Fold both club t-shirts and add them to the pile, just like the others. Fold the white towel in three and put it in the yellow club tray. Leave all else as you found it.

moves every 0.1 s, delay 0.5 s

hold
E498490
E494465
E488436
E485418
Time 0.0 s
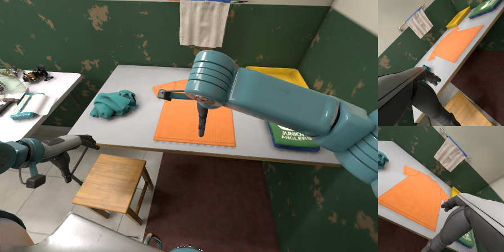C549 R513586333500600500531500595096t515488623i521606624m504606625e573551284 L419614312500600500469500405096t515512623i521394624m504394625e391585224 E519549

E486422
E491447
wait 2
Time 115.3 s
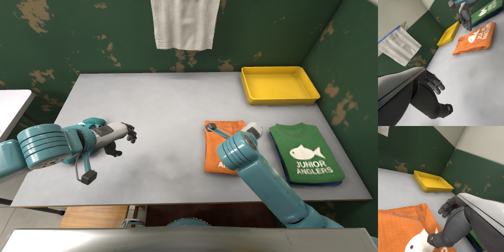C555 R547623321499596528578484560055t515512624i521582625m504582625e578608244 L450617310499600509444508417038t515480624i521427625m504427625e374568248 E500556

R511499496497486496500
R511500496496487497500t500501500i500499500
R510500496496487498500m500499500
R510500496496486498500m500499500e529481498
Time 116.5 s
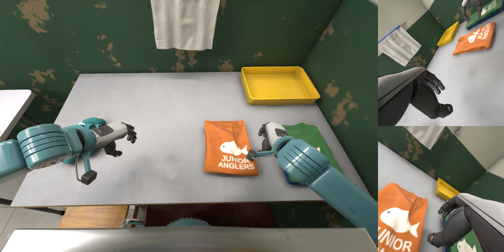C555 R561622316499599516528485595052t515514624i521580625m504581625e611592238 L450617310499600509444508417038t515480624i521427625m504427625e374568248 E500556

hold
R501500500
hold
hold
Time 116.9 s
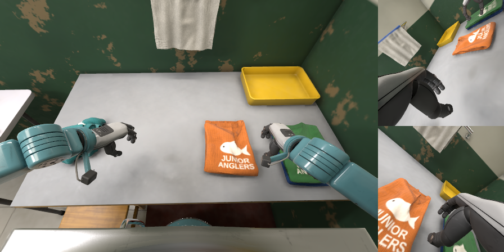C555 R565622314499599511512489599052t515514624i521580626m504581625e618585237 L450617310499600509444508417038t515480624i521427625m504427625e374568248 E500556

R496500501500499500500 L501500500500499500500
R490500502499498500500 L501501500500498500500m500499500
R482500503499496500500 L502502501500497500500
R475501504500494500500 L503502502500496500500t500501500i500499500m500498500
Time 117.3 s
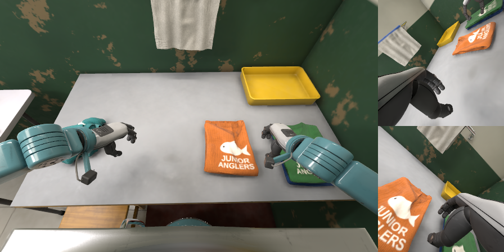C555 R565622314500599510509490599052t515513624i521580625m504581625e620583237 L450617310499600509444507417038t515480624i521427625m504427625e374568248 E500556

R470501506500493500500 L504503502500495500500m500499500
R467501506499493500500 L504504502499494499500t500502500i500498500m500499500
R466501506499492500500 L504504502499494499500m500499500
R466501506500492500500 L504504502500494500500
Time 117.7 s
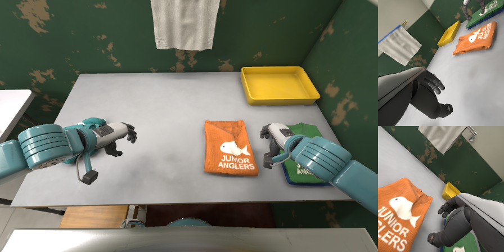C555 R563622315500600510507490599052t515513624i521580625m504581625e617586239 L451617310499600509446508416038t515480624i521427625m504427625e375570248 E500556

R466501506500492500500e478511520 L504504501500494500500t500501500m500499500
R466501506499492500500e478509520 L504504502499494500500t500502500i500499500m500498500
R465501506499492500500e477508519 L504503502499494500500m500499500
R466501506500492500500 L504503502500494500500i500498500m500498500
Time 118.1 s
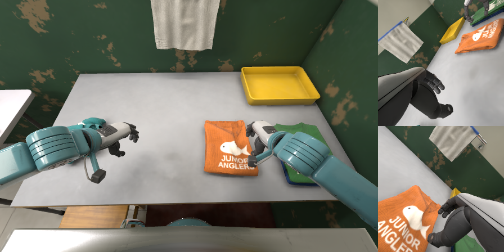C555 R549623317499600509496491600052t515513624i521580625m504581625e608593246 L452618311499600509453507412041t515481624i521425625m504425625e378574249 E500556

R466501506500492500500 L504504502500494500500
R466501506499492500500 L505504502499494500500t500501500
R466501506499492500500 L505504502499494500500i500499500
R466501506500492500500 L504503502500494500500t500502500i500499500m500499500
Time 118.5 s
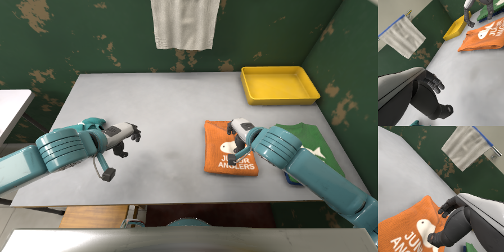C555 R535623319498600508484492598052t515513624i521580625m504581625e598598255 L454620312499600508461506408044t515482624i521424625m504424625e381579250 E500556

R466501506500492500500 L504503502500494500500
R466501506499492500500 L504504502499494499500t500502500i500498500m500498500
R466501506499492500500 L504504502499494500500
R466501506500493500500 L504503502500494500500
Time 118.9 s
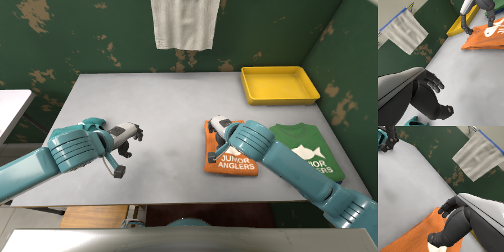C555 R522624321498600507474493596052t515513624i521580625m504581625e590600260 L456622313498600507468506405046t515483624i521423625m504422625e384582251 E500556

R468501506500493500500 L504503502500495500500t500501500
R472500505500493500500e482495513 L504503501499496500500
R480500504500495501500 L503502502500497500500
R488500502 L502502501500498500500
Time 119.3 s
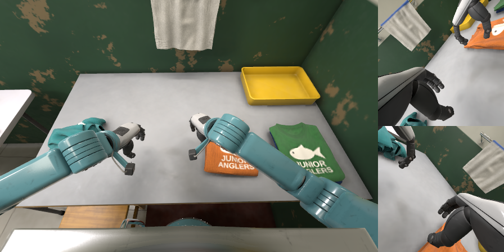C555 R507624324498600505463494593052t515513624i521580625m504581625e579601267 L457623314498600506477505403049t515485624i521422625m504421625e389587252 E500556

R495500500499499500500
R498500500 L500500500
hold
hold
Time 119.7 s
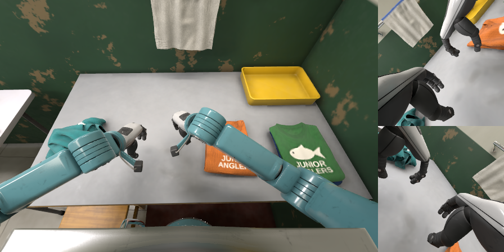C555 R492625326498600505452495588052t515513624i521580625m504581625e568599273 L459624314498600505485504401051t515486624i521420625m504420625e393590253 E500556

hold
Re494506491
R500500500e486512481
Re481514477
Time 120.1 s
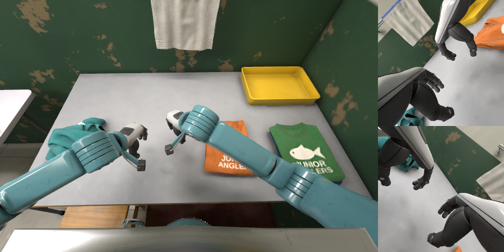C555 R490625327498600504451496587052t515513624i521580625m504581625e566599274 L459625314498600505486504401051t515486624i521420625m504420625e394591253 E500556

Re482511479
R500500500501500500500
hold
hold
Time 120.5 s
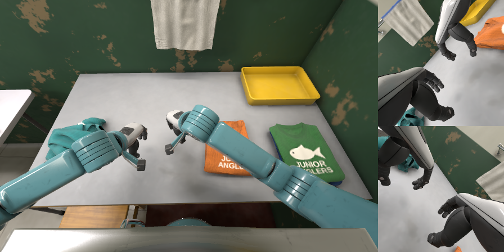C555 R490625327498600504451496587052t515513624i521580625m504581625e565600273 L459625315498600505486504401051t515486624i521420625m504420625e394591253 E500556

hold
B498499495
B495495484
B491490469
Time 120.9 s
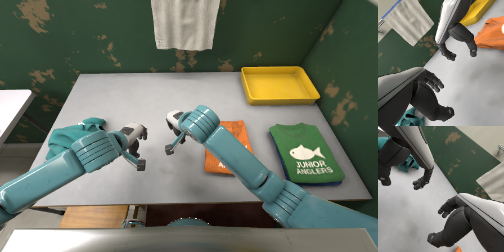C555 R490625327497600504451495587052t515513624i521580625m504581625e559604265 L459625315498600505486504401051t515486624i521420625m504420625e394591253 E500556

B486486455
B483483444
B481482436
B479481432
B479480433
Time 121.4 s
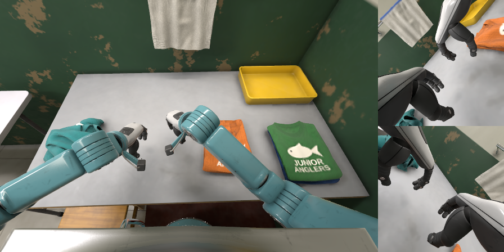C555 R490625327498600504451495587052t515513624i521580625m504581625e560604265 L460625315498600505486504401051t515486624i521420625m504420625e394591253 E500556

B481481437
B483484444
B486487454
B491491468
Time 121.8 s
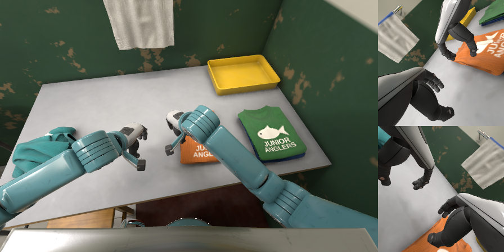C555 R490625327497600504451495587052t515513624i521580625m504581625e559604265 L459625315498600505486504401051t515486624i521420625m504420625e394591253 E500556

B495495483
hold
hold
hold
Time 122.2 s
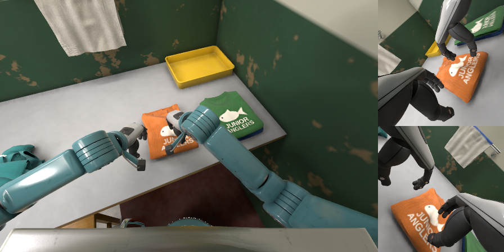C555 R490625327497600504451495587052t515513624i521580625m504581625e560604263 L459625315497600505486504401051t515486624i521420625m504420625e395591254 E500556

hold
hold
hold
R500504500 L500504500
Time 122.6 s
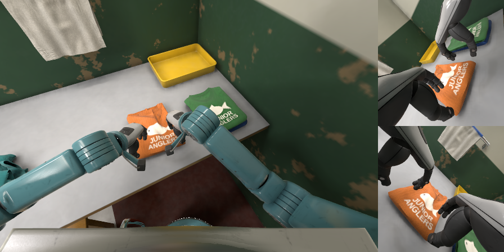C555 R490625327497600504451495587052t515513624i521580625m504581625e559604265 L459625315497600505486504401051t515486624i521420625m504420625e393591253 E500556

R500508501e506499503 L500508501
R499512501e510497506 L501511501500499500500
R499514502e507498504 L501514502500498500500
R499515502 L501515502
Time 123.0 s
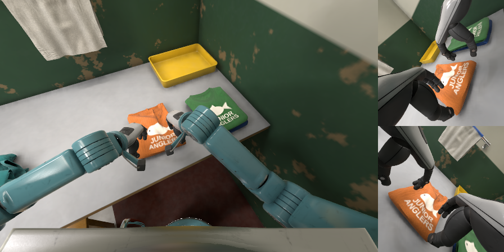C555 R490625327498600504451495587052t515513624i521580625m504581625e559604265 L459625315498600505486504401051t515486624i521420625m504420625e394591253 E500556

R499515501 L501515502501499500500
R499515501 L501515501501499500500
R499516502501500500500 L501516501500499500500
R499515502 L500515501500499500500
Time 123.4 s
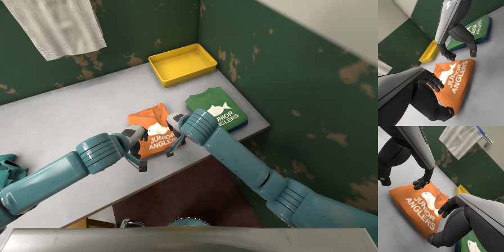C555 R489629327498600505451495587052t515513624i521580625m504581625e561603266 L460629315497600505487504401051t515486624i521420625m504420625e394592252 E500556

R499514501 L500514502500498500500
R499512501 L500512501
R499510501 L501509501
L500506500
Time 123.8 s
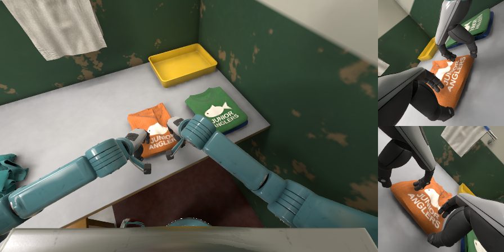C555 R489635328498600505451495587052t515513624i521580625m504581625e562604265 L460635316497600505489505401051t515486624i521420625m504420625e396593250 E500556

R500502500
L500501500
hold
Li500499500
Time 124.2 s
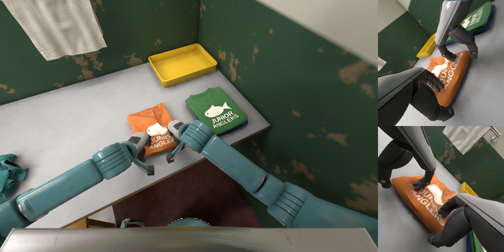C555 R489641329498600505451494587052t515513624i521580625m504581625e561604264 L460641316497600505491505401051t515486624i521420625m504420625e397595249 E500556

R500501500 Lm501499500
R500502500 L500502500
R500503500
R500504500 Li500500501
R500504500 L500502500500500500500
hold
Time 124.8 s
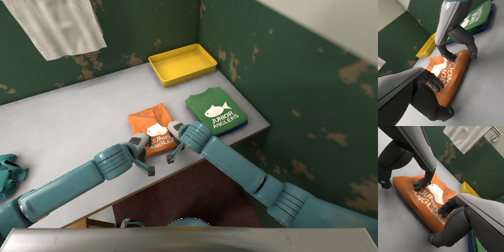C555 R489642329498600505451494587052t515513624i521580625m504580625e561604264 L460642316497600505491505401051t515486624i521420625m504420625e398595249 E500556

Lm500499500
R500503501t500502500i500498500m500498500 L500502501t500498500i500502500m500502500
Rt500504500m500499500 Lt501496500i500503499m500501500
Rt500502500m500499500 L500502502t500498500m500502500
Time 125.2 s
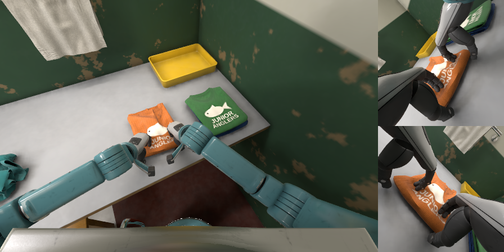C555 R489643329497600506451494587052t515513624i521580625m504580625e561605263 L460642317497600505491505401052t515486624i521420626m505420625e398596249 E500556

R500503501t500503500i500498500 Lt500497500i500503500
R500502502t501510499i500493500m500496500 L500502501t501491499i500508500m500503500
R500502502t500504500i500496500m500496501 L500502501t500496500i500504500m500504500
Rt500504500i500495500m500496501 L500502502t500496500i500506500m500504500
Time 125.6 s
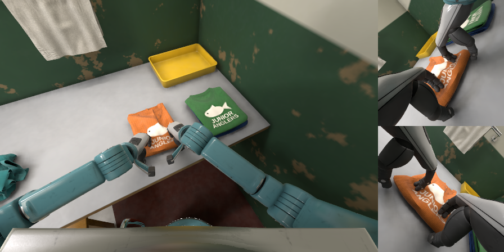C555 R488643329497600506451493587050t515514624i521579625m504579625e561605264 L460642317497600506491506401050t515486624i521421626m504421625e398596249 E500556

R500503501t499502500i500495500m500496500 Lt500498501m500504501
R500503501m500495500 L500502501t500497500i500505500m500504500
R500503501t500503500i500495500 L500503501t500496500i500506500m500504500
R500504501t500503500i500495500m500496500 L500503501t500495500i500506500m500505500
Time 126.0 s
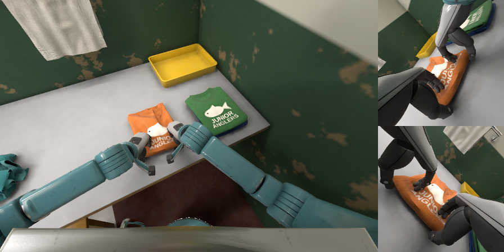C555 R488643330497600506451493587041t516520624i521576625m504576624e561604264 L460642317497600506491506401040t515480624i521425626m504424625e398596249 E500556

R500504501t500503500i500495500m500496500 Li500506500
R500503501t500504500i500495500m500496500 L499503501t500495500i500507500m500504501
Ri500494500m500496501 Lt500495499m500505500
R500504501t500504500i500494500m500496501 L500503501t499495500i500508499m500505500
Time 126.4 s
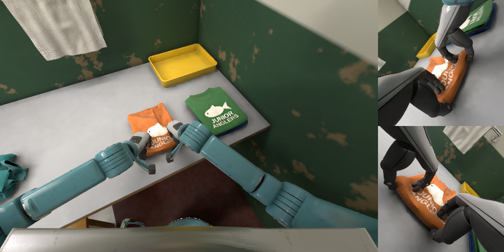C555 R488643330497600506451493587034t515523624i521572625m504572625e561604264 L460642318497600506491506401033t515477625i521429626m504428625e398596249 E500556

R499504501t500504500i500494499m500496500 L500503501t499495500m500506500
Rt500507500i500493499m500495500 Li500508499m500505500
R500503500t500505500i500493500m500495500 L500503500t500495500m500505500
Rt500505500i500495500 L500503500t500494498m500502499
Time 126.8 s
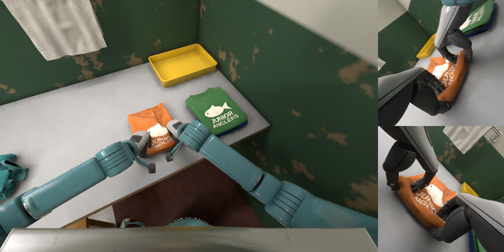C555 R488643331497600506451493587027t515526624i521568626m504568625e560604265 L460642319497600506491506401024t516472625i521433626m504433626e398596250 E500556

R501504500t499506500i500495500m500495500 Lt501483495i499511496m500506498
Rt500507498i500494498m500498499 Lt502475490i499517493m500508496
Rt501517495i499487496m500494498 Lt502480492i499515494
R501503499t502526490i499481493m500491496 Lt502479491i499515494m500507497
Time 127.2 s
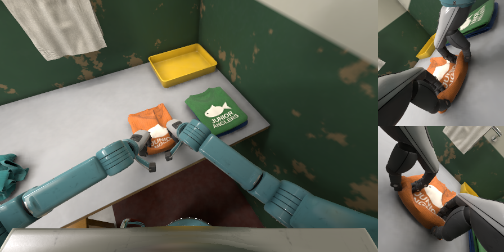C555 R487643332497600506451493587018t516530625i521562626m504563625e560604265 L460642320497600506491506401014t515468625i521439626m504439626e399596250 E500556

Rt502527489i499480492m500490496 Lt502477490i499516493
R501504500 Li499517493m501507497
Rt502525489 Lt502477490i500517493m501508497
hold
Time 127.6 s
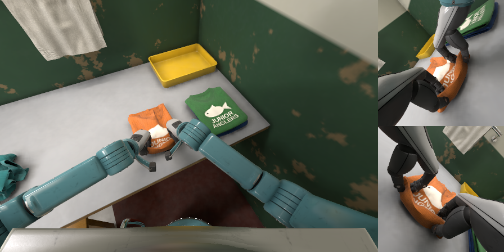C555 R487642332497600506451493587013t516533625i521559626m504561625e559604265 L461642320497600506491506401005t516462623i521443625m504442624e399596250 E500556

R501503499m501492497
Lt502476490i499517493
Rm500491497 Lt502476489
Rt502526489i495483492
hold
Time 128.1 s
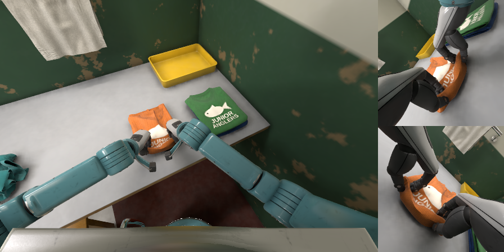C555 R487642332497600506451493587005t516537624i524555625m504558624e559604266 L461642320497600506491506401004t516462623i521443625m504443624e399596251 E500556

Ri497482492
Ri502481492
hold
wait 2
R500503500m501492496 L500502500
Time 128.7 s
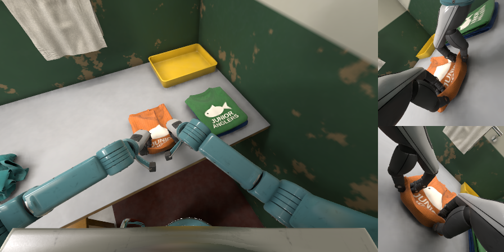C555 R487642331497600506451494587005t514537624i518556625m504557625e559604265 L460642320497600506491506401004t517462624i522443625m505443625e399596251 E500556

R500501501 L499500500
R500498501500501500500 L499497501500500500500
R500495502 L499495501
R500491502501500500500 L499491502
R499488503501500501500 L499488503501500501500
R499485504501500501500 L498485504
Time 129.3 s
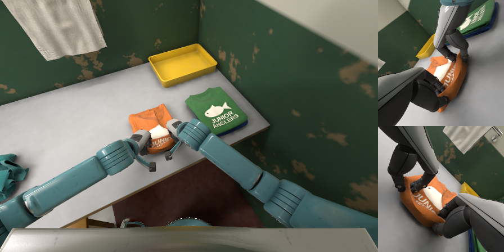C555 R487642332497600506451494587005t516536624i521555625m504557625e559604266 L460642320497600506491506401004t517462624i522443625m505443625e399596251 E500556

R498482505501500501500 L497483505501500501500m500508496
R497480506502500501500 L497481506502500501500t501476489
R497479507 L497479507502500501500
R497478508502500500500 L497478507502500501500i497517493
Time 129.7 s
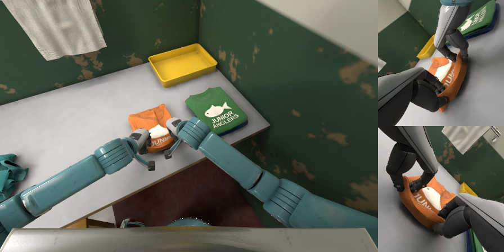C555 R487639332497600507451493587004t516537624i521555625m504557625e559603266 L460639320497600506491506401004t517462623i523443625m505443625e398595251 E500556

R496478508502500501500 L496479508502500501500
R496478508502500501500 L495479508502500501500
R496479509503500501500 L495479509503500501500
R495479510503500502500 L495479510503500502500i500518492
